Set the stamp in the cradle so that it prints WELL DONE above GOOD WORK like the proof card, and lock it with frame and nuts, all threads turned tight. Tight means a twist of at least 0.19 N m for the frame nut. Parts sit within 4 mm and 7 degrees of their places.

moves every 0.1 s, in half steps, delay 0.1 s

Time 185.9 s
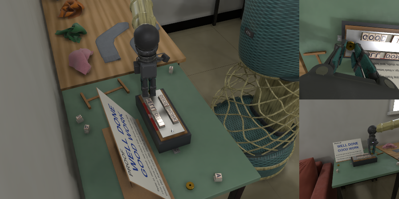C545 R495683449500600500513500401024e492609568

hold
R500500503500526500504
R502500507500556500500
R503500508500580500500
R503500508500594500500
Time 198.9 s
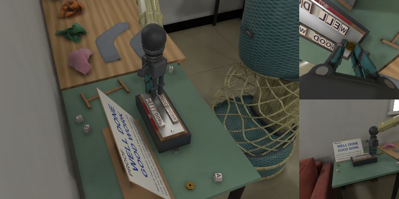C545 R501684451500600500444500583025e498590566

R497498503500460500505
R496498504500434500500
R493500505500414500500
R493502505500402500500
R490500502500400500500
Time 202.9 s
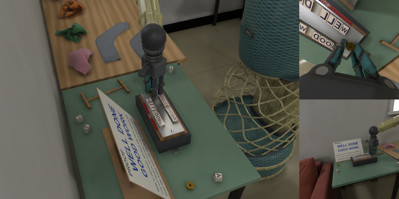C545 R501684452500600500438500579027e498591566

R493500505500408500500
R492500503500400500500
R490500502500400500500
R490500499499400501500
R490500499500400503500e489532506
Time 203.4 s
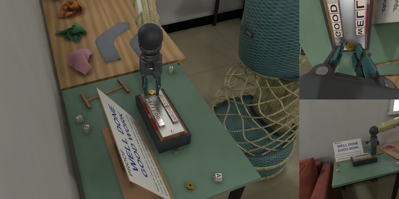C545 R498684453500600500400500494030e495598569

R491500498501400501500
R493500493500400500500
R493500490500400500500
R494500492501400501500
R497500492501400501500
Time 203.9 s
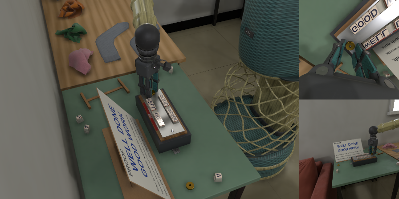C545 R496684451500600500448500414030e492606570

R498500490500412500500
R500500492500430500500
R500498494499454501500
R501498499499478501500
R501500501500508500489
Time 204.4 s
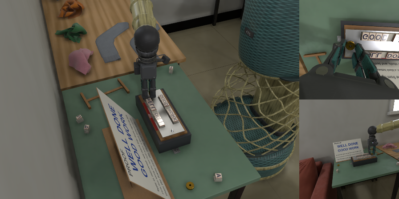C545 R495684449500600500509500400030e492610568

R500500503500538500500e500500503
R500500506500566500500
R503500508500588500500
R505500510500598500500
R506500508499600499493
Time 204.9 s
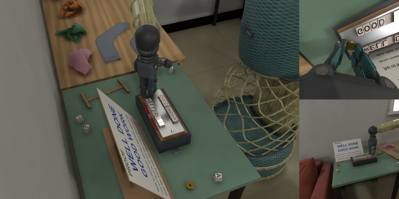C545 R496684451500600500466500406025e492608569

R507500507499600499504
R509500505501600499500
R510500504501600499500e506480500
R510500501500600500500e506482497
R510500501499600499500e507478495
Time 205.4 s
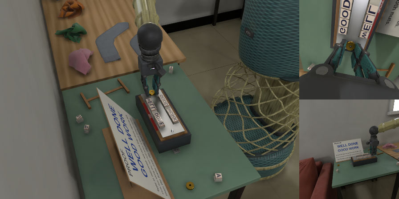C545 R498684453500600500401500484025e494601570

R510500498499600499500
R510500495501600499500
R510500495501598499500
R507500495500580500500
R504500496500558500500
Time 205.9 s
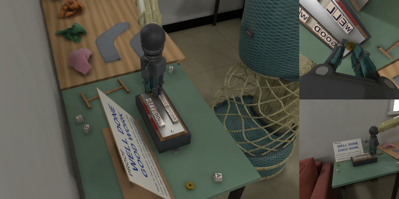C545 R501684452500600500428500570025e497593567

R501500499500534500500
R500500500500510500510
R497500503500476500505
R496500504500446500500
R496498504500422500500
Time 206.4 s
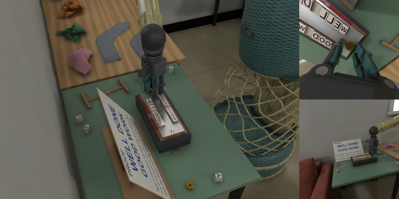C545 R500684452500600500433500575035e497591566

R493500505500408500500
R490500502499402501500
R490500502499400501500e488534510
R492500500501400501500e489534506
R490500499501400501500
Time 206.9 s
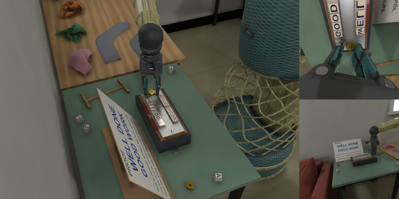C545 R499684453500600499400500504030e494599570

R491500495500400500500
R493500493500400500500
R493500493500400500500
R494500492501400501500
R495500490500400503500
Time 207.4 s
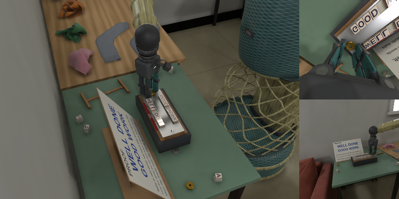C545 R496684451500600500448500415030e492606570

R500500489499410501500
R500500492500430500500e496522496
R500498494500454500500
R501500499500478500500
R500500500500492500500
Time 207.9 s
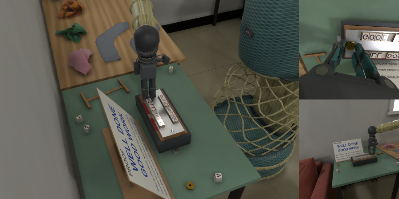C545 R495684449500600500509500400030e491611568

R500500500
hold
hold
hold
R500500503500528500489
R500500506500558500500
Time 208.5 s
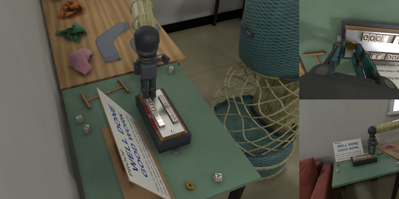C545 R495684449500600500510500401030e491611568

R503500508500578500500
R503500508500592500500
R506500508500600500500
R506500508501600499493
R507500507501600499500e504482504
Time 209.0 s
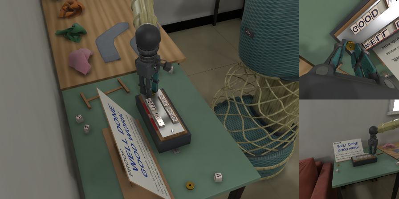C545 R496684452500600500441500419025e492606570

R509500505500600500500
R510500504499600499500
R510500501500602497500
R510500498501600499500
R511500497501600499500
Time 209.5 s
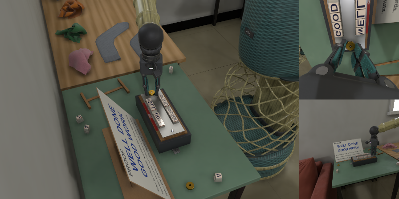C545 R499685453500600500401500512025e494599570

R510500495500600500500
R508500494500588500500e508480491
R505500494500570500500
R503500497500546500500
R501500499500522500500
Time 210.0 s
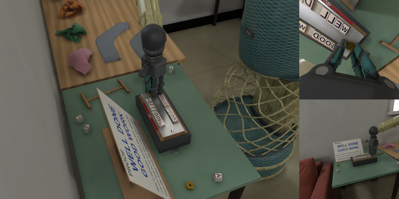C545 R501684452500600500440500580025e497592566

R499500501500494500510
R497500503500462500505
R495500506500434500500
R493500505500412500500
R492500503500402500500
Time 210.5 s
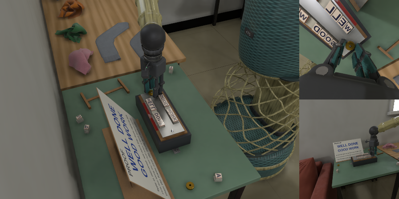C545 R500685452500600500418500557030e496594567

R490500502500402500500
R490500502500400500500
R490500499499400501500
R491500498499400501500
R491500495501398501500e492530500
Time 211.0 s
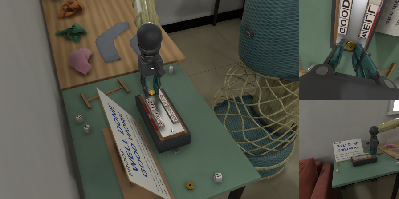C545 R498685453500600500403500475030e494601570

R493498493501400501500
R495500490500400500500
R495500490500400500500
R498500490500404500500
R500500492500420500500
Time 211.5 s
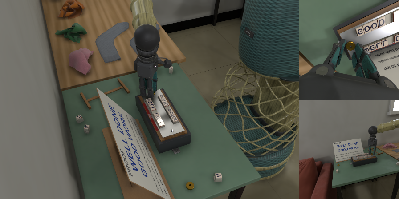C545 R496685451500600500474500403030e492608569

R500500494500442503500
R500500497500466503500
R501500499500490500489
R499500501500524500500
R500500506500554500500e500496506
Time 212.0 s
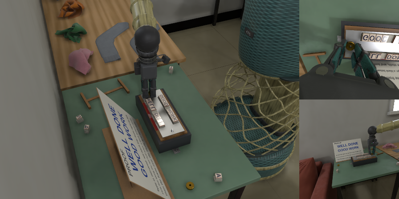C545 R496685449500600500512500401025e492610568

R500500508500578500500
R502500510500594500493
R505500510500600500500
R506500508499600499500
R507500507499600499500
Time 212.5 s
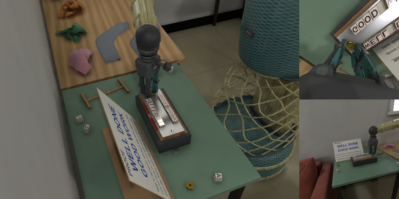C545 R496685452500600500433500425025e492606570

R509500505501600499500
R510500504501600499500e506482497
R510500501501600499500
R511500500501600499500
R511500497500600500500
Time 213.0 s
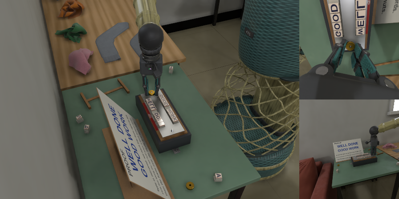C545 R498685453500600500400500502025e494600569

R510500495499600499500
R507500495499590499500
R507500495500570500500
R504500496500546500500
R501500499500522500500
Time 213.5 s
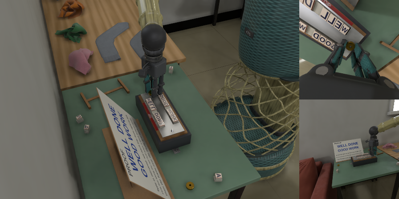C545 R501685452500600500436500577025e497592566

R500500500500508500500
hold
hold
R497500503500474500510
R496500504500444500505
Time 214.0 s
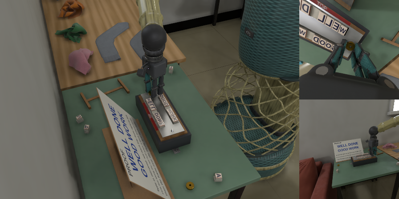C545 R501685451500600500443500582025e498591566

R495500506500420500500
R493502505500406500500e486536512
R492500503500402500500e486538512
R489500503501400501500
R490500499501400501500
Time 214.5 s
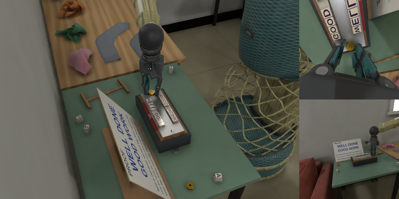C545 R499685453500600500401500513030e495599569

R493500496500400500500
R491500495500400500500
R491500495499400501500
R494500492499400501500
R494500492501400501500
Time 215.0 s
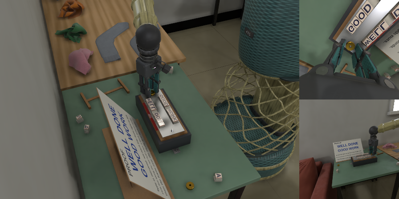C545 R496685452500600500426500433030e493605570

R495500490501398501500e495524493
R498500490500410500500e495524493
R498500493500432500500e497516494
R501498496500456500500
R503500497500478500500
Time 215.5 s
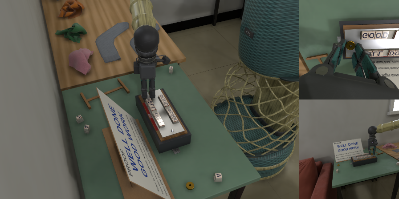C545 R495685450500600500506500400030e491611568

R500500500500506500489
R499500504500538500500
R502500507500566500500
R503500508500588500500
R505500510500598500492e503484506
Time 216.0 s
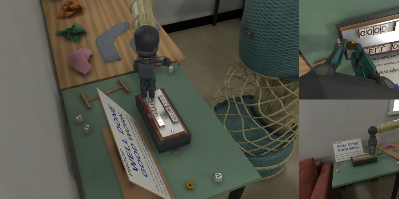C545 R495685450500600500484500401025e492609569

R506500508500600500500
R507500507500600500500
R509500505500600500500
R510500504501600499500
R510500501501600499500
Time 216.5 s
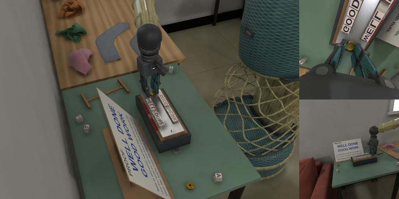C545 R497685453500600500406500465025e493603570

R511500500499600499500e507480495
R510500498499600499500e507480495
R508500497499600499500e510474490
R510500495501598499500e510474490
R507500495501580499500
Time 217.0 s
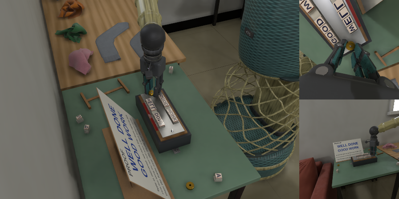C545 R500685452500600500417500556025e495596568

R504500496500558500500
R501500499500534500500
R500500500500510500510
R497500503500476500505
R496500504500446500500
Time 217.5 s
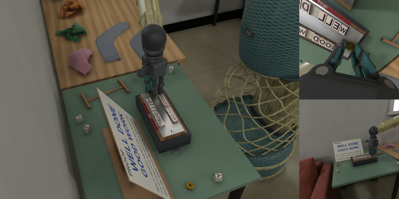C545 R501685451500600500441500581030e497592566

R493500505500424500500
R493500505500408500500
R492500503500400500500
R490500502500400500500
R490500499499400501500
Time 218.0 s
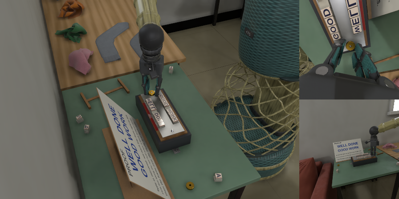C545 R499685453500600500403500523030e495598569

R491500498499400501500
R491500495500400500500e492530500
R491500495501400501500e493528499
R493500493501400501500e494526497
R495498490500400500500
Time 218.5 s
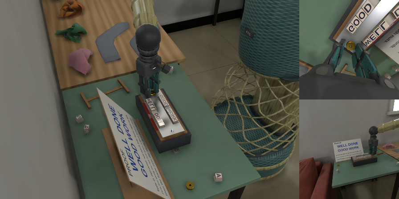C545 R496685452500600500433500426030e492606570

R497500489500400500500
R498502490500410503500
R500500492499430501500
R501498496500454500500
R500500500500478500500
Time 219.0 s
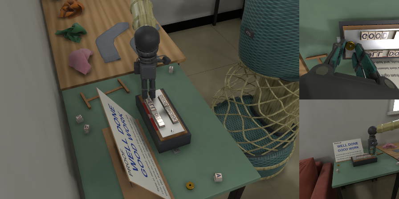C545 R495685449500600500506500400030e491611568

R500500500500492500500
hold
R501500499
hold
hold
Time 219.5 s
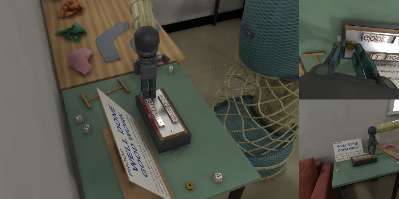C545 R495685449500600500513500401030e491611568

R500500503500528500483
R500500506500558500500
R503500508500578500500e502488507
R503500508500592500500e502488507
R505500510500598500500
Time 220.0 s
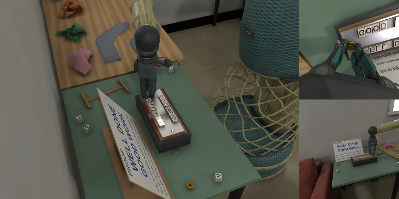C545 R496685451500600500467500406025e492609569

R506500508500600500500
R507500507501590499500
R506500505501570499500
R503500503500548500500
R501500501500524500500
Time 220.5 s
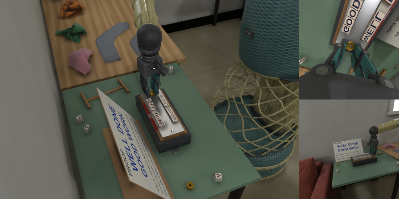C545 R497685452499600500409500459025e493604570

R500500500500508500500
hold
hold
R501500501500516500500
R504500501500532500500
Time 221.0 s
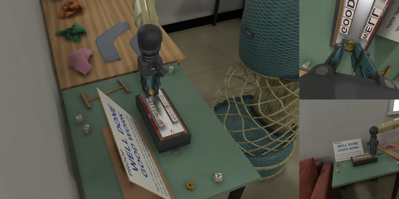C545 R497685453499600500406499466025e493603570

R504500501499546499500
R506500500499556499500
R506500500501560499500e503492497
R507500498501560499500
R507500498500562500500
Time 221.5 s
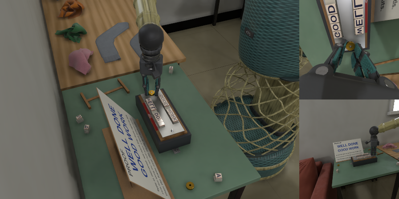C545 R499685453500600500401500515025e494600569

R507500498500560500500
R504500498499548499500
R503500497499534499500
R501500499500520500500
hold
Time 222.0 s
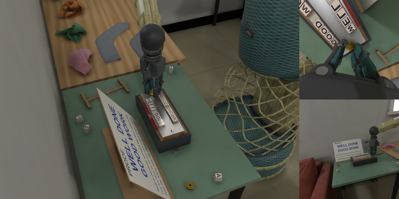C545 R500685452500600500417500555024e495596568

hold
R503500500500514500500
R503500500500526500500
R503500497500536500500
R503500497500544500500
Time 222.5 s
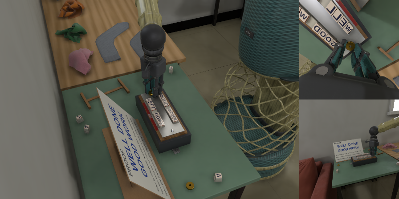C545 R500685452500600500425500566024e496595568

R503500497500540500500
R501500499500528500500
R501500499500516500500
R500500500500508500500
hold
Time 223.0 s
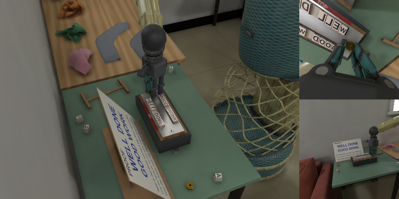C545 R501685451500600500444500583025e497592566

hold
R500500500500502500510
R500498500500502500506
hold
hold
hold
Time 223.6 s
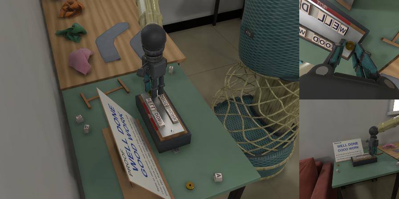C545 R501685452500600500445500583031e497592566

hold
R501486499
R501470496
R504450487499496501500
R507440474497492500500
R512448454494484500500
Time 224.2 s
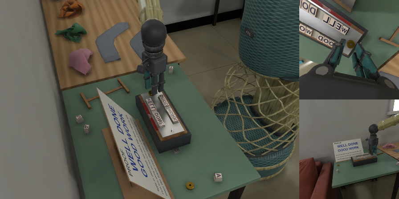C545 R501678450500600499444500583031e498589566

R519468436492478500500
R526488413489472500500e501524443
R530502397485468502500
R532512388483468503500
R534514387483468506500
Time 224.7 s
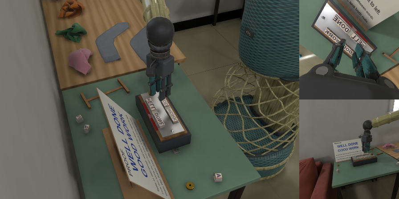C545 R507671430501600490427507568031e500592554

R534516387482470508500
R532520388481470509500
R531520390482470511500
R532520388482470511500
R532520388481470512500
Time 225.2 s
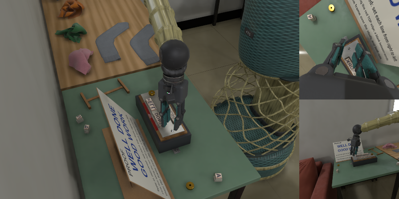C545 R515676399499597476410509542031e504601531

R533524391481468512500
R531524393483468512500
R530528397485468513500
R525530414488466510500
R520534434490466507500
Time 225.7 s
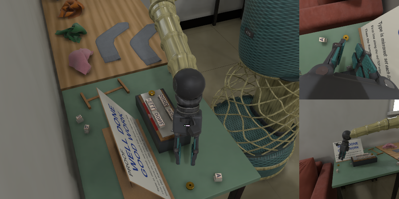C545 R524682369499592462401503512031e513612510

R512536451493470505500
R510536466496476502500
R506530481499484501500
R504522493499492501500
R500510497
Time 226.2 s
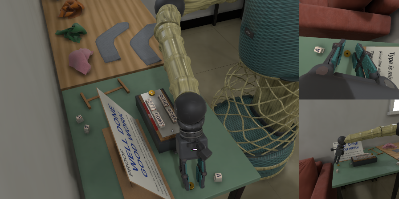C545 R528692357506591459401501486031e518625500

hold
hold
hold
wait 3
R497510500
R497518500
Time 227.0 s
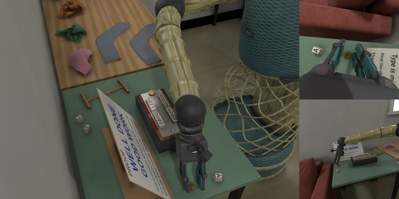C545 R528693357506591458401500485031e518626499

R497524500
R500524500
R500518500
R500510500
hold
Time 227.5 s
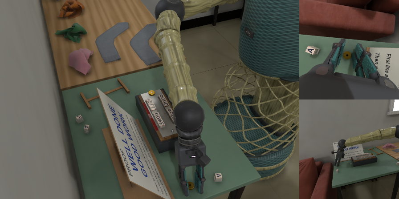C545 R527699357506591459401500485031e518629499

hold
R500500500500500500469
hold
hold
R500500500
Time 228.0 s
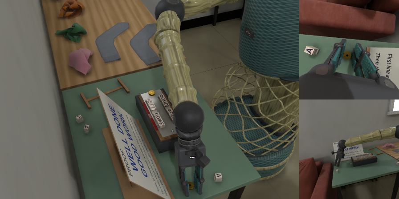C545 R527699357506591458401500485025e518630499

hold
hold
R500486500
R500472503
R496464513
R492464523
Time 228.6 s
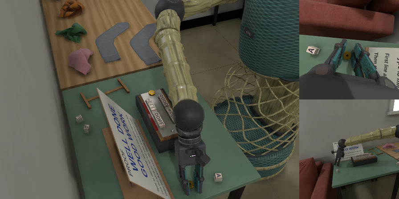C545 R527698357506591458401500485024e518628500

R486476539
R484492550
R483506545
R489518533
R495524517
